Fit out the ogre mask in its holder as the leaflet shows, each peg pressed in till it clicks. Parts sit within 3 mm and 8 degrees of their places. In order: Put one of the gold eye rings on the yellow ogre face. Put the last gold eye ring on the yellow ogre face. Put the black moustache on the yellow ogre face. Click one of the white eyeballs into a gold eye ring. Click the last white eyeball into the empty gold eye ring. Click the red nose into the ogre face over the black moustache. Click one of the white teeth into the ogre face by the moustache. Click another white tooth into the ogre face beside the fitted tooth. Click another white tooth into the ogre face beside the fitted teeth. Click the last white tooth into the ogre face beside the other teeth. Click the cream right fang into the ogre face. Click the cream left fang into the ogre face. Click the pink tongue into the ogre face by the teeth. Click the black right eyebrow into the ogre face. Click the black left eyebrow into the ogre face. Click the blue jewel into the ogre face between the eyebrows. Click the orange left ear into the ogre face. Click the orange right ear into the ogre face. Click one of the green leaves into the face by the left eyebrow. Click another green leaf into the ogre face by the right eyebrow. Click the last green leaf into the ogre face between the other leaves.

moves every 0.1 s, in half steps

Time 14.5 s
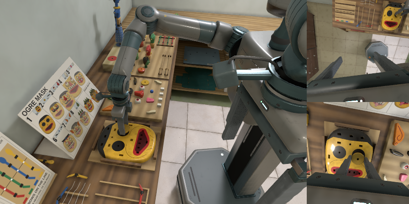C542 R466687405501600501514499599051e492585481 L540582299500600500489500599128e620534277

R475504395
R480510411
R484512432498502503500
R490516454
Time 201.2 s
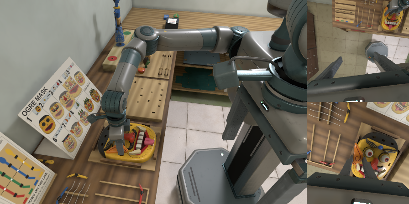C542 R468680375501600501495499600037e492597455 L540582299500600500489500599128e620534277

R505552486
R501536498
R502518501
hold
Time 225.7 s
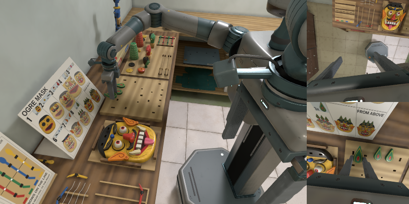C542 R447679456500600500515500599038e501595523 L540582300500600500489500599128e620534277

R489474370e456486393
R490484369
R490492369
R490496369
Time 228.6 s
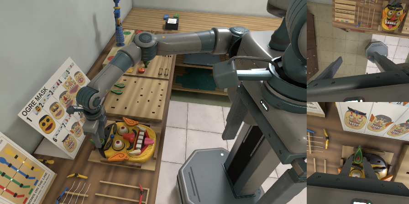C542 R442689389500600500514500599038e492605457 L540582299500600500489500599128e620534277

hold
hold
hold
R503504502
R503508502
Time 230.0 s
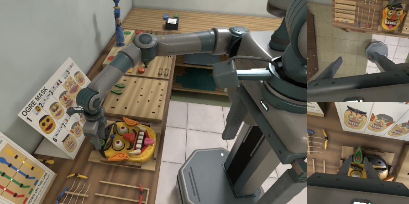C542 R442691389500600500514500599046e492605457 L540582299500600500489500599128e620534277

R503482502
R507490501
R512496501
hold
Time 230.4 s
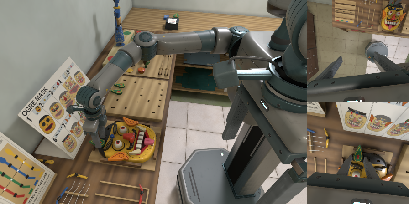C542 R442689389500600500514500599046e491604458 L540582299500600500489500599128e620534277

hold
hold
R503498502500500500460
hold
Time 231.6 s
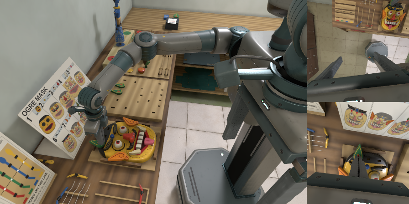C542 R443690389499600500514501599003e491605458 L541582300500600500489500599128e620534277

hold
hold
hold
hold
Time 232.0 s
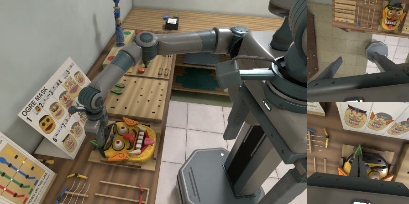C542 R443690389499600499514501599003e491605458 L541582299500600500489500599128e620534277

R506506515
R506476525
R508462552
R510452579500500500507
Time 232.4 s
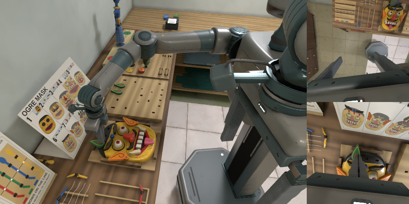C542 R443688392500600500514500599003e491603462 L539583299501600500489500599128e620534277

R515464608
R517482625500500500510
R514494635
R515498638501500498509
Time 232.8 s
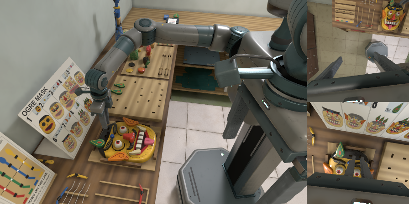C542 R445684412499600500514500599019e490598483 L540582300500600500489500599128e620534277

R516498639e520488622
R518500640500500497509e525490618
R516498639
R516498639500500500509
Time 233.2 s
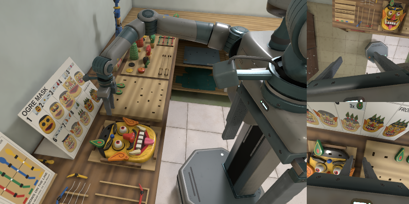C542 R447684436500600500514500599037e494596505 L540582299500600500489500599128e620534277

R516498639500500500500
R516500639
R515500641
R516500639e552498593
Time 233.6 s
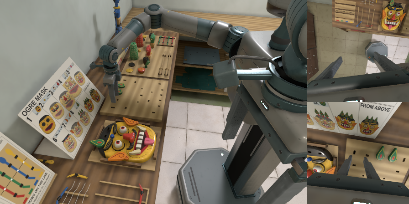C542 R449684460500600499514501599046e502596525 L540582300500600500489500599128e620534277

R516500639
R517500637501500498503
R516506633
R514516622
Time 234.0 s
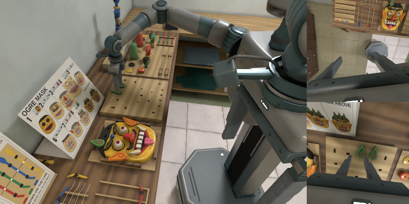C542 R451684481500600499514501599049e512597541 L540582300500600500489500599128e620534277

R513528601
R508534577
R506532548
R503528525e507510508
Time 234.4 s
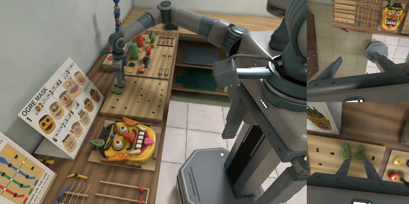C542 R453689499501600500514500599049e519600548 L540582300500600500489500599128e620534277

R503516510e500504500
Re498500499
Le496504502
Re498496496
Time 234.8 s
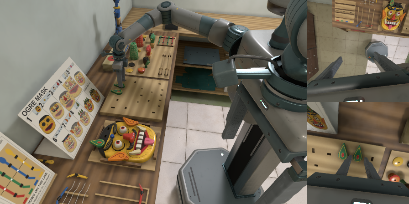C542 R453691500500600500514500599049e519601549 L540582300500600500489500599128e620533277

Le495506504
Re496494495
Le496492499
hold
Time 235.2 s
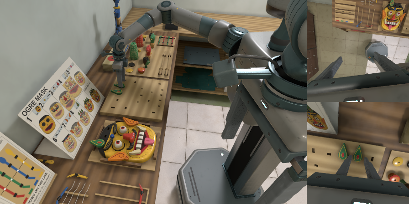C542 R453692500500600500514500599049e519600548 L540582300500600500489500599128e620535277

hold
hold
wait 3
R501498498
hold
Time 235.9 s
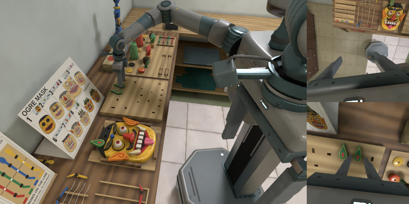C542 R453692500500600500514500599049e518599548 L540582300500600500489500599128e620534277

hold
hold
R503508500
R503516500499502502496
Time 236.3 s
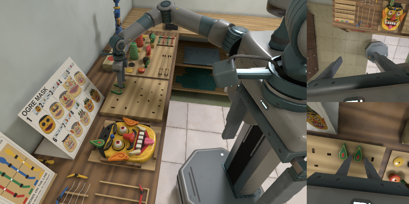C542 R453692500500600500514500599049e518599548 L540582300500600500489500599128e620534277

R503520500
R503518500
R503510500500500500500
hold
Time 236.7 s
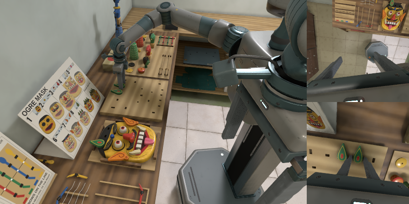C542 R453695500500600500515500599045e518601548 L540582300500600500489500599128e620534277

hold
R502498501500500500494
hold
R502500501
hold
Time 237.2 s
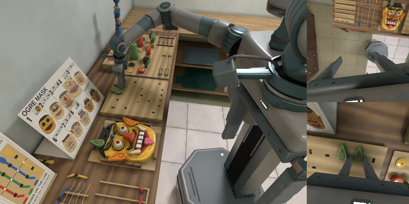C542 R453695500500600500515500599040e518601548 L540582300500600500489500599128e620534277

R503500500500500500490
R503500500500500500490
R503500500500500500490
R503500500500500500490
R503500500500500500490
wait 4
R503488500
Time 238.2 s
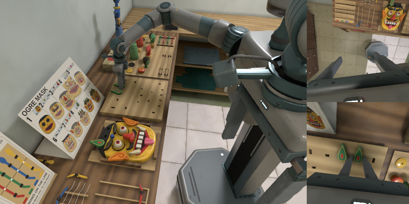C542 R453696500500600500515500599038e518601548 L540582300500600500489500599128e620534277

R503476500
R500454497
R500436490
R497426462
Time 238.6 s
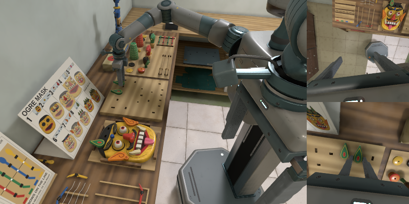C542 R453688499500600499515501599038e519599549 L540582300500600500489500599128e620534277

R496428434
R492440403
R490454386
R489470377
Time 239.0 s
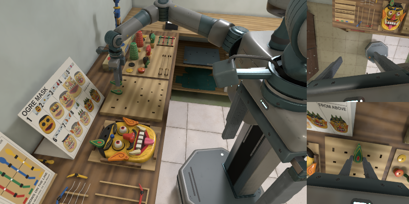C542 R451678482500600500515500599038e513594541 L540582300500600500489500599128e620534277

R488482375
R490492373e443490410
R490496373
R490498373
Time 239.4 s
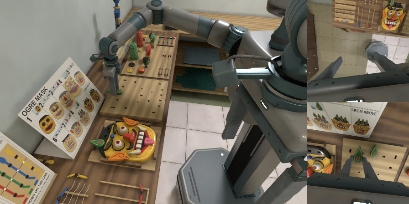C542 R450677463501600500515500599038e504592526 L540582300500600500489500599128e620534277

R489498370
R488498372
R490498373
R490502373
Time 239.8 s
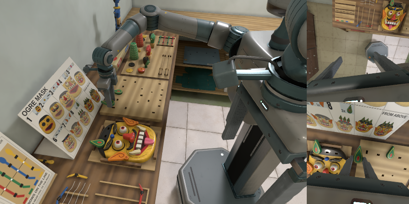C542 R447677438501600500515500599038e496593509 L540582299500600500489500599128e620534277

R491506374e470506386
R491518381
R491528394
R493542421
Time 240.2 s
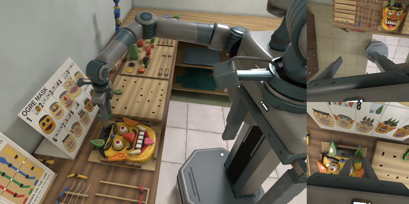C542 R446680417501600500515500599038e491595489 L540582299500600500489500599128e620534277

R496548449
R500542477
R501532493
R501516498
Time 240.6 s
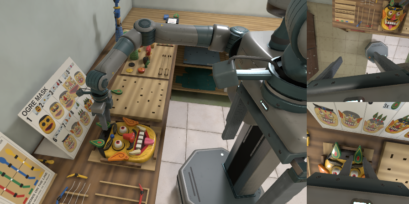C542 R445688412500600500515500599038e490600482 L540582300500600500489500599128e620534277

hold
hold
hold
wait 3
R502498504
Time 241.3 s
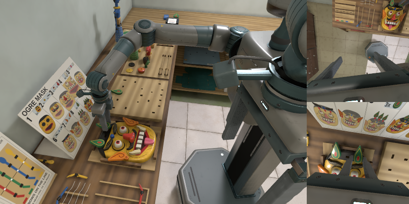C542 R445688412500600500515500599038e490601482 L540582299500600500489500599128e620534277

R504498505
hold
hold
hold
R502502501
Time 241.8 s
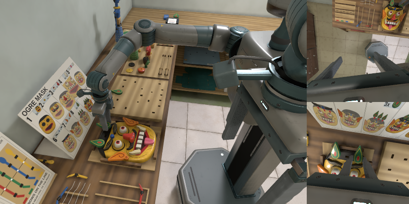C542 R445688413500600500515500599038e490601483 L540582299500600500489500599128e620534277

R502504501
R502508501
R502510504
hold
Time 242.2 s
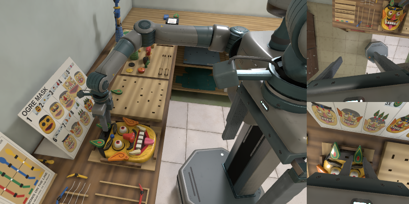C542 R445690413500600500515500599038e490601483 L540582299500600500489500599128e620534277

hold
hold
hold
R502504501
R502508501
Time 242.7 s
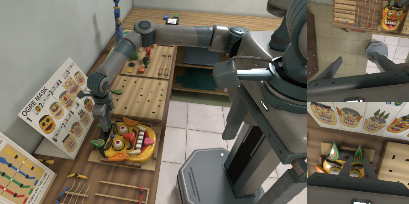C542 R445691413500600500515500599038e490602483 L540582299500600500489500599128e620534277

R502508501
R502504501500498500510
R503502502500498500508
R503500502
